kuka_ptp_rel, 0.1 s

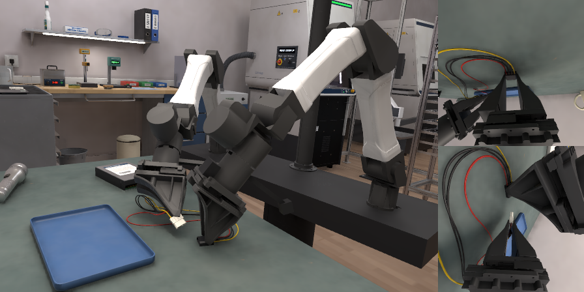R joints 35 45 86 -6 81 83, 530 111 39, 57 59 -57, 39 42 82, 7. L joints 13 25 106 14 81 -8, 507 179 15, 53 -27 -80, 41 91 -4, 22. Camera 884 602 312, -66 -72 -23, -74 66 6

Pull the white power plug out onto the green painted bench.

R: PTP_REL {A1 0.00, A2 0.21, A3 0.00, A4 -0.35, A5 0.00, A6 0.00}
R: GRIP(0.0)
L: GRIP(12.4)
